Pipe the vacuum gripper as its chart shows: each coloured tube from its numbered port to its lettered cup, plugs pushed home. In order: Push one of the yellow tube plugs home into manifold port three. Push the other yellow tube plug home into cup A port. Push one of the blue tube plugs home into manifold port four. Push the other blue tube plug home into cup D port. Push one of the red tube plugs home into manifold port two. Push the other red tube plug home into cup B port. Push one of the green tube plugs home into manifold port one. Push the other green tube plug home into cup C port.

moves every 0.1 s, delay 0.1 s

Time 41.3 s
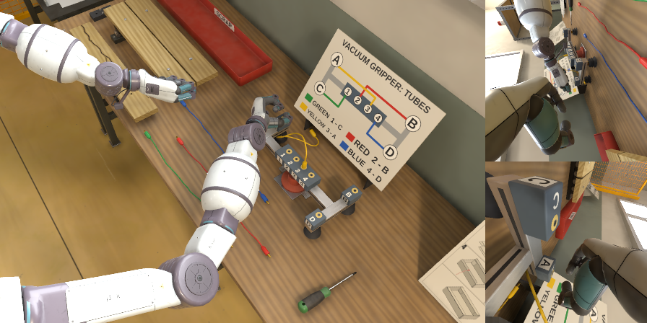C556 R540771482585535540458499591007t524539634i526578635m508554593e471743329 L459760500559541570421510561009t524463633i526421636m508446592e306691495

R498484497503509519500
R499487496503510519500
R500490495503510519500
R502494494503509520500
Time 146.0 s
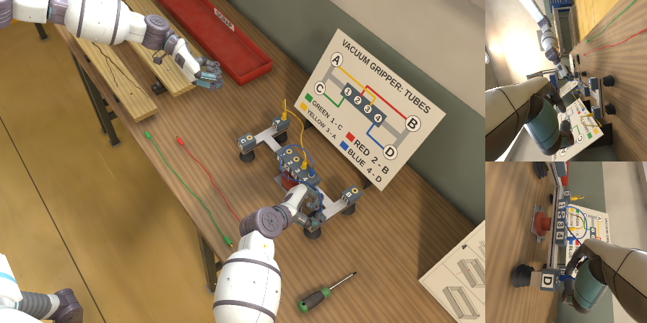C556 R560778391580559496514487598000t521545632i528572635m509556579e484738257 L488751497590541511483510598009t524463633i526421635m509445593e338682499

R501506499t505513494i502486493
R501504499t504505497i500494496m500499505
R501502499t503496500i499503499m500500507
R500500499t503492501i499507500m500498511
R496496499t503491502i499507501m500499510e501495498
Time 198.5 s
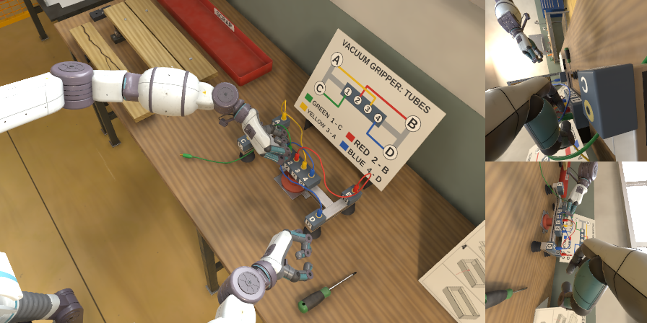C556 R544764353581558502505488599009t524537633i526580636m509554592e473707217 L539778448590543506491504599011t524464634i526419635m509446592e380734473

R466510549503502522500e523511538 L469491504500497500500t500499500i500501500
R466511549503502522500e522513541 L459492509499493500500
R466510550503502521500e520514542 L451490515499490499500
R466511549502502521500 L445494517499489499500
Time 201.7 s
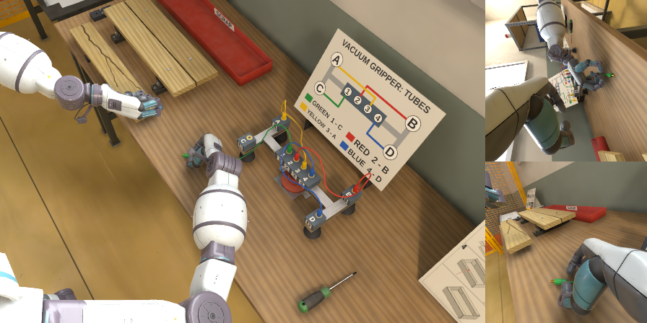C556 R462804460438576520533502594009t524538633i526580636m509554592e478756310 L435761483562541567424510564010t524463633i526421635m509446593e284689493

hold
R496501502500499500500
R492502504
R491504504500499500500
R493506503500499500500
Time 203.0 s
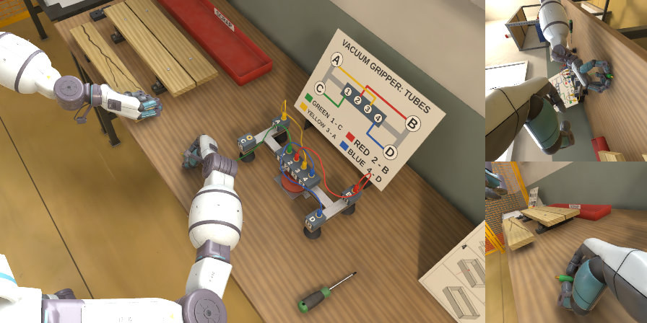C556 R458808462438576520532501595009t525538633i526579635m509554592e475758312 L434761482562541567424510564010t524463633i526421635m509446593e284689493

R499507499t499504500i500496501 L501500501
Ri500496501
Ri500496501
Rt499503500
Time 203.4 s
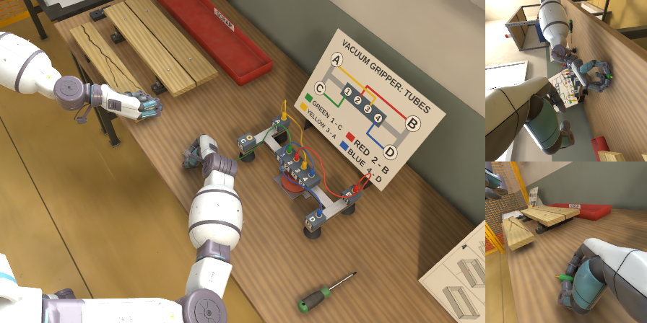C556 R458808462438576520532501595004t525540633i527574635m509554592e475758312 L434761482562541567424510564010t524463633i526421635m509446593e284689493

Ri501496501
Rt499500500i500499500
Rt499503499i500497499m500500498
Rt499505498i500495498m500499496
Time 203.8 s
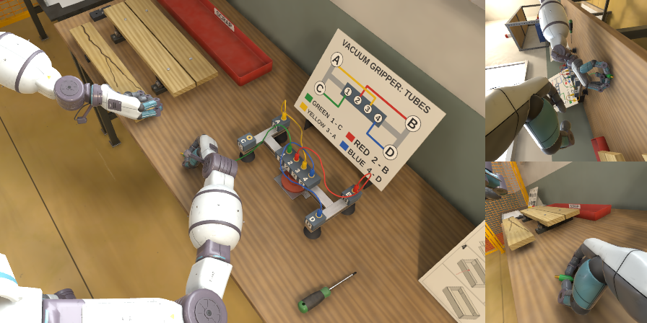C556 R458808462438576520532501595002t526541633i527572635m509554592e475758312 L435761482562541567424510564010t524463633i526421635m509446593e284689493

Rt499506498
Ri501495498m500500496
Rm500500496
Rm500500496
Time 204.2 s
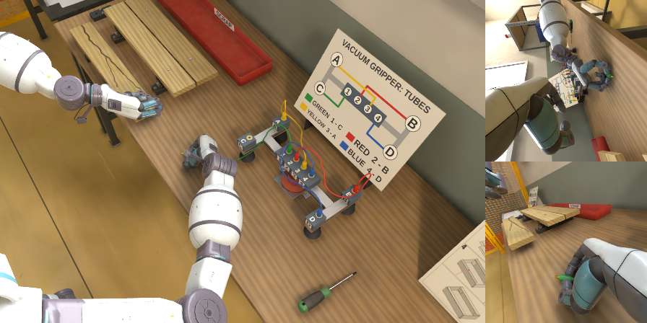C556 R458809462438576520532502595000t526542632i527571634m509554588e475758312 L435761482562541567424510564010t524463633i526421635m509446593e284689493

hold
Rm500500496
R499505499t499507498i501494498m500500496
R499497499500499498500t500512495i502489495e505494499
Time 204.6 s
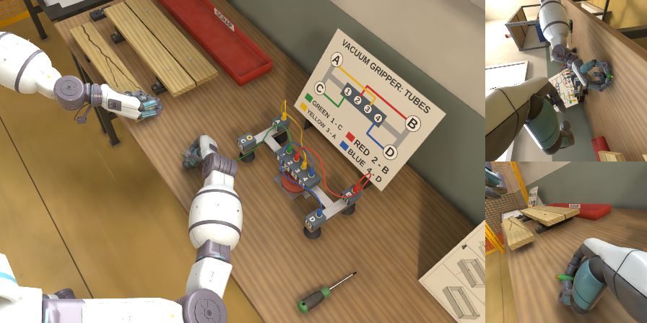C556 R458809462438576520532502595000t526542632i527571634m509554583e475758312 L435761482562541567424510564010t524463633i526421635m509446593e284689493

R500487499500499494500t500515494i502487494m500501498
R502474496500498488500t501515493i502486493m500501498
R505466489499496483500t501514494i502487494
R510465479499495478500t502515493i503486493m500501498
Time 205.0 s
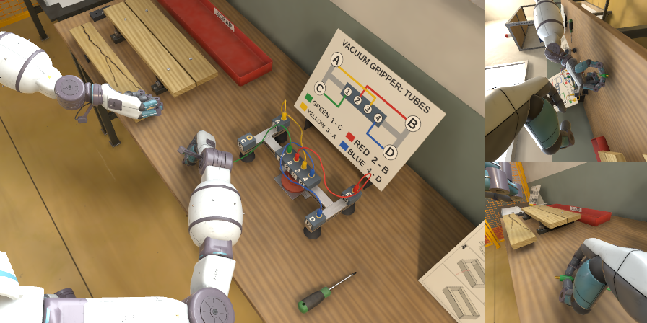C556 R459801460447583518530498595000t524543633i527570635m509555580e479754311 L435761483562541567424510564010t524463633i526421635m509446593e284689493

R515469471499495475500i503486492
R518471467499494474500
R519472469499494474500e517471476
R521472474499494474500
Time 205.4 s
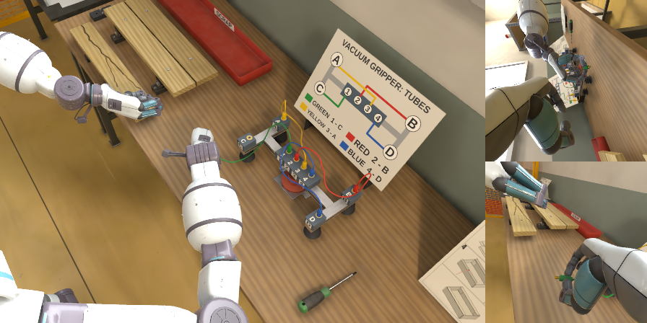C556 R467788448480597514520490597000t524543633i528570635m509555578e487742302 L435761482562541567424510564010t524463633i526421635m509446593e284689493

R523471480498494473500
R526472487498494473500
R529471493498494473500
R530472500499494474500
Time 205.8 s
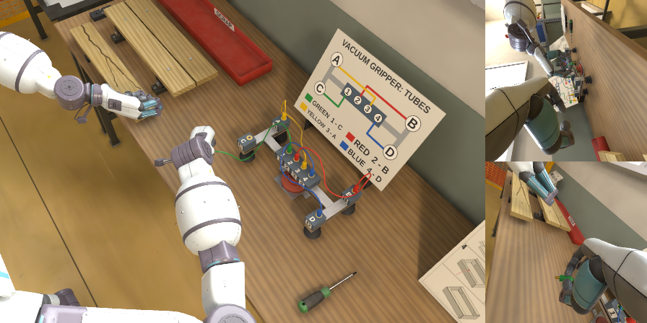C556 R479776440519597513507485599000t524543633i528570635m509555578e493731295 L435761483562541567424510564010t524463633i526421635m509446593e284689493

R532474506499495473500e508479507
R533479512499495473500t503513493i502487493e506482513
R532483519499495474500t502511494i501490494e503487518
R531490528499495475500t502513494i501488494e500493524
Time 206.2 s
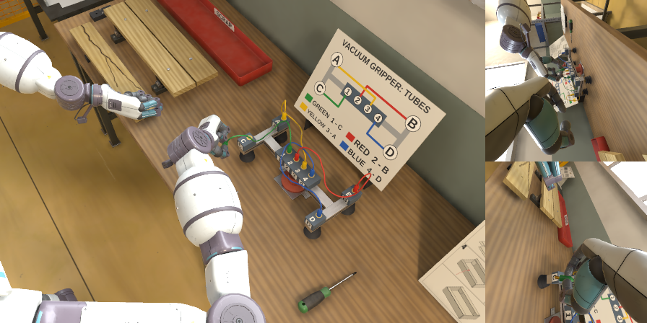C556 R494765443554583515493487599000t525543633i529570635m509555578e496722297 L435761482562541567424510564010t524463633i526421635m509446593e284689493

R531495534499495475500t502514493i501487493e498497529
R529503536499495476500t503515492i503486492e496503530
R526508533500495478500e494507527
R517516522500497486500
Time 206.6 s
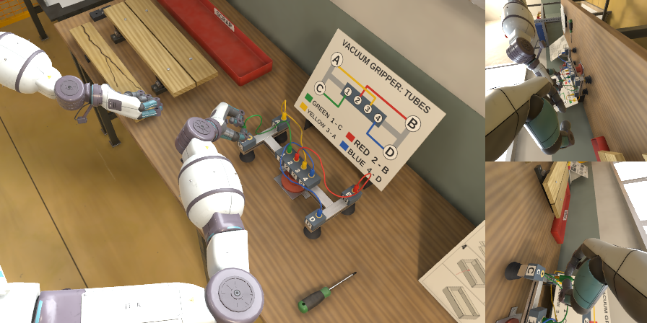C556 R508763457578560518483493598000t525543633i530570635m509555578e496720309 L435761483562541567424510564010t524463633i526421635m509446593e284689493

R508521510
R502522502
R500517500t502514493i497487492
R499509500t502510495i496491495m500501499
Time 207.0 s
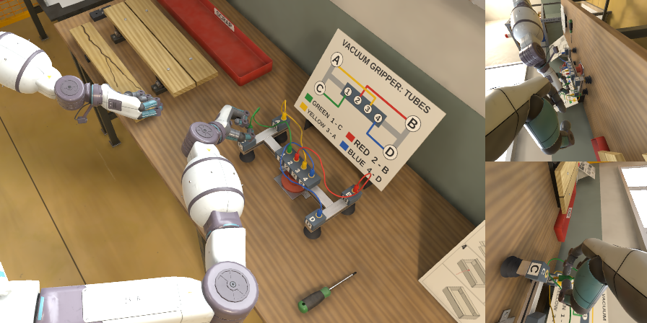C556 R512770461582553519481495598000t525543633i533570635m509555578e493725314 L435761482562541567424510564010t524463633i526421635m509446593e284689493

Rt502507496i496493496
Rt502507497i499494497
hold
Ri501495497m500500501
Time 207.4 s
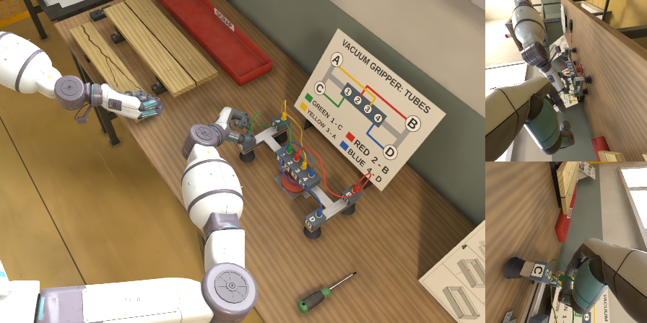C556 R512772462582553519480494598000t526543633i527570635m509556578e493727314 L435761483562541567424510564010t524463633i526421635m509446593e284689493

hold
hold
hold
hold
R499504501498500497500
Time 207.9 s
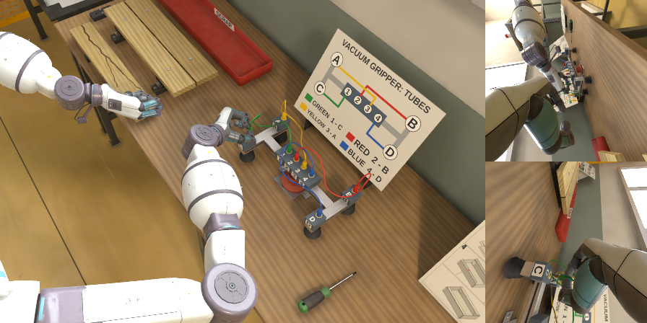C556 R512772461582553519480494598000t526543633i527571635m509556578e493727314 L435761483562541567424510564010t524463633i526421635m509446593e284689493

R498507502496500495500
R498508502
R499506501
R499506500
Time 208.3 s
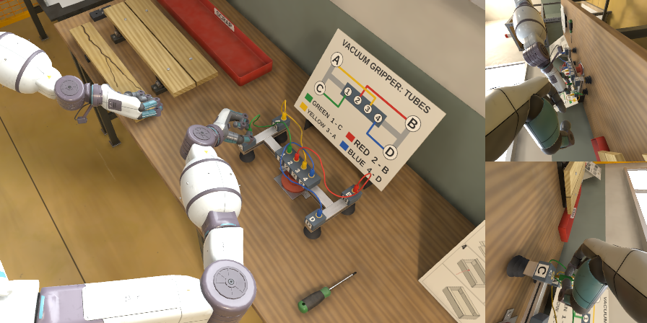C556 R511774462585550518480499598000t526543633i527571635m509556578e492727316 L435761483562541567424510564010t524463633i526421635m509446593e284689493

R500505499
R500503500
R500502500i501493497
Rt501508496i502491495
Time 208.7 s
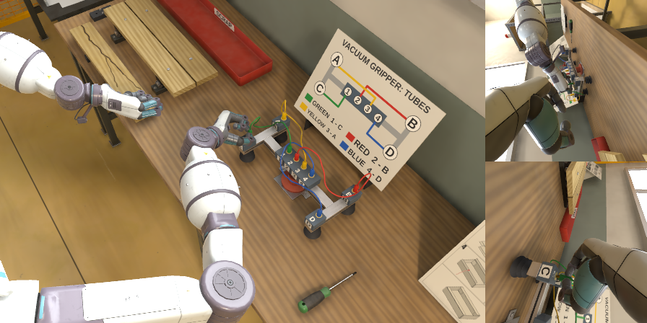C556 R511776462585550518480499598000t526544633i527571635m509556578e491728316 L435761482562541567424510564010t524463633i526421635m509446593e284689493

Rt501510495i502490494
R500502500t501512494i502488493
R500505500t502514493i503486492
R499508499t502515493
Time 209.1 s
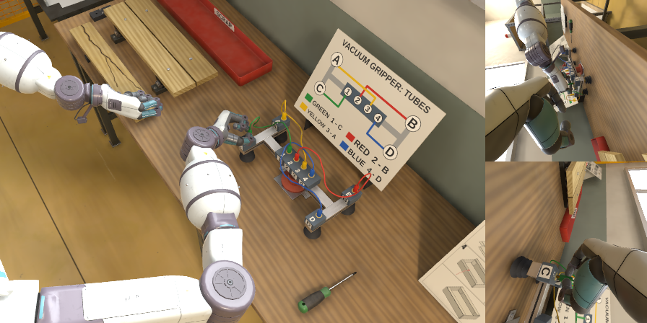C556 R511776462585550518480499598000t526544633i527571635m509556578e491728316 L435761483562541567424510564010t524463633i526421635m509446593e284689493

R499511499i503485492
R500512499499500500500e500502500
R501512498e500501500
R501512499
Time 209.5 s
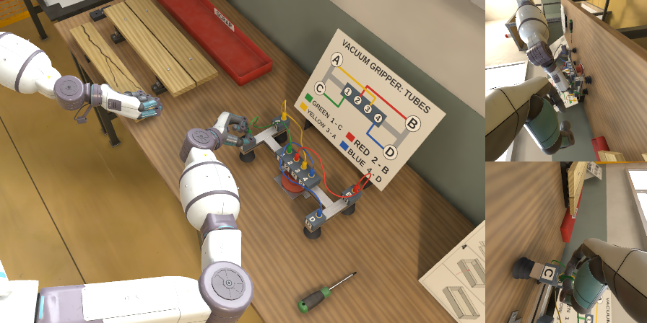C556 R511778462585550518480499598000t524544633i528571636m509556578e491729316 L434761482562541567424510564010t524463633i526421635m509446593e284689493

hold
hold
hold
hold
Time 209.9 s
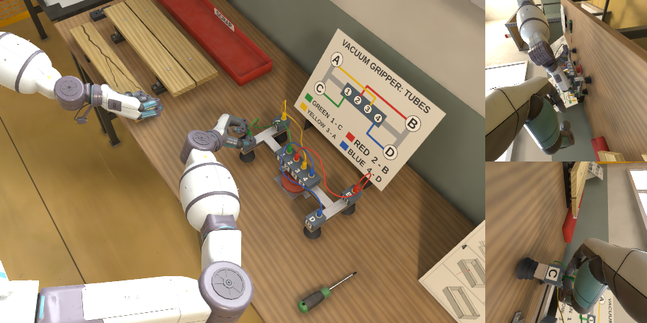C556 R511779462585550517480499598000t524544633i527571636m509556578e491730316 L435761482562541567424510564010t524463633i526421635m509446593e284689493

R501504499t503511495i502488493
R501502499t501504498i501496498
R501501500t500499500i501500500
R499499499i500501500
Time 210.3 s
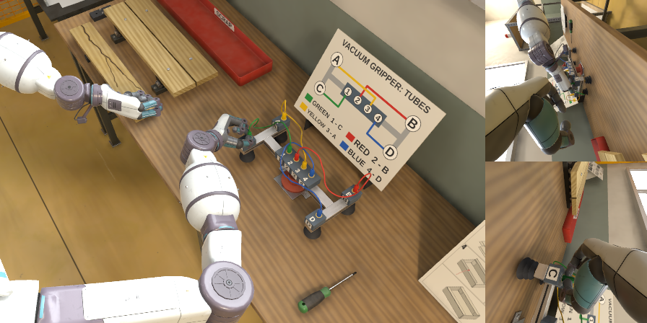C556 R511779462585550517480499598000t524544633i527571636m509556578e491730316 L435761483562541567424510564010t524463633i526421635m509446593e284689493

R496497498t500499500
R491495497t500499500i499501500
R486492496t500497500i499503500 L500500500
R481489492t500494500i499507499m500499504
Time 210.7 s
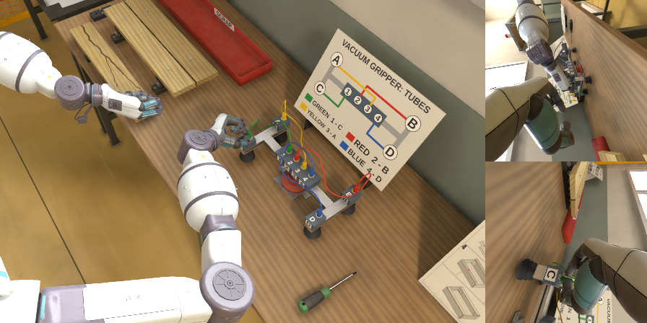C556 R508778461585550517480499598002t524543633i527573636m509556578e491730315 L435761483562541567424510564010t524463633i526421635m509446593e284689493

R476484482m500498509e505494487
R472479470m500498509e507492478
R471475461500500500500i500501500m500499509e507491472
R470474458m500500506e507491471
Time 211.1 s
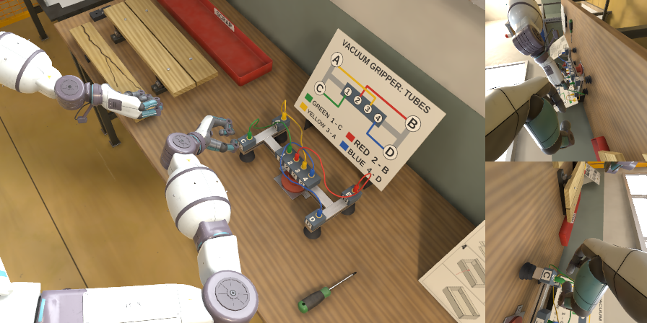C556 R497770451585550518480499598009t524537633i526580635m509554587e493728310 L435761483562541567424510564010t524463633i526421635m509446593e284689493

R470474457e506491472
R470475457m500500502e505492473
R470473457e504491475
R470475458e503492478
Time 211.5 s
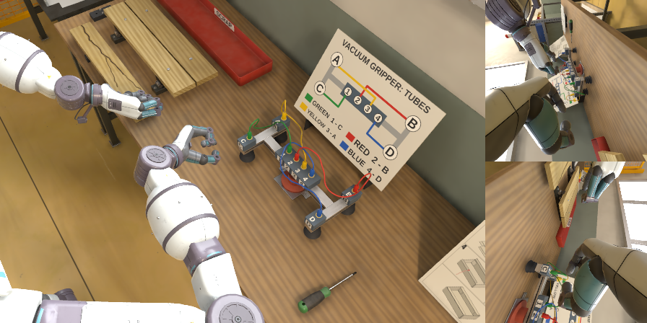C556 R484759433584550519479499598010t523537633i526579635m509554592e495724297 L435761483562541567424510564010t524463633i526421635m509446593e284689493

R475479465e502493483
R482484474e502494489
R491492486
hold
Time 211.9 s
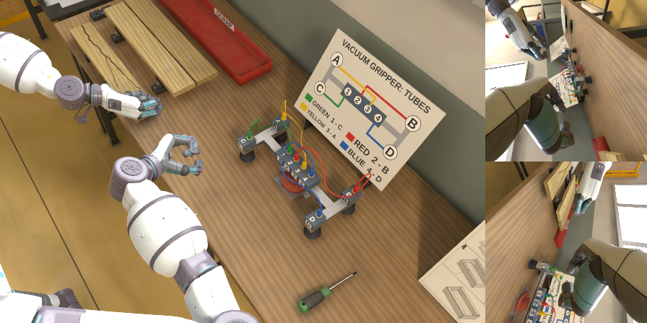C556 R474751419584550519479499598010t523537633i526579635m509554592e496721288 L435761482562541567424510564010t524463633i526421635m509446593e284689493

hold
R500500501
hold
hold
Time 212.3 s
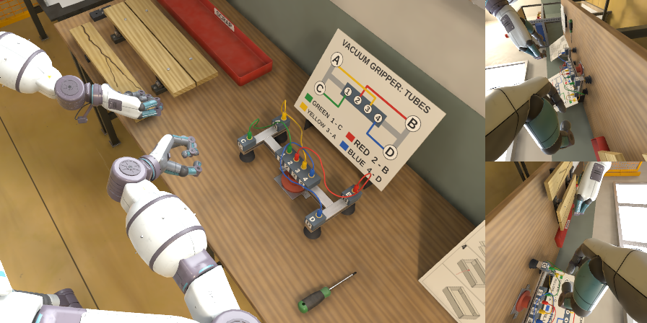C556 R474751419585550518480499598010t523537633i526579635m509554592e496721288 L435761483562541567424510564010t524463633i526421635m509446593e284689493

hold
hold
hold
hold
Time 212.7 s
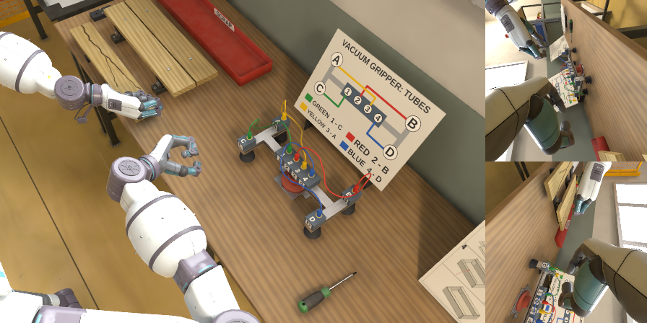C556 R474751419585550518480499598010t523537633i526579635m509554592e497721288 L435761483562541567424510564010t524463633i526421635m509446593e284689493

hold
hold
hold
hold
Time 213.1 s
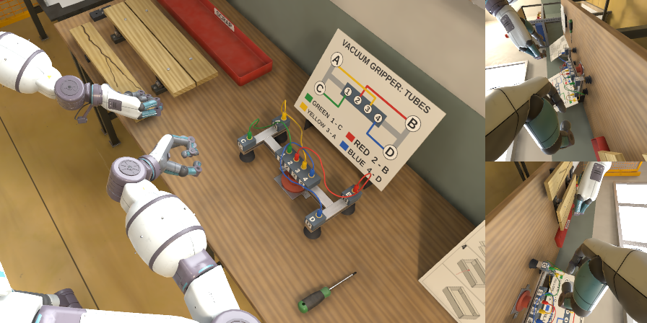C556 R474751419585550518480499598010t523537633i526579635m509554592e496721289 L435761483562541567424510564010t524463633i526421635m509446593e284689493

done
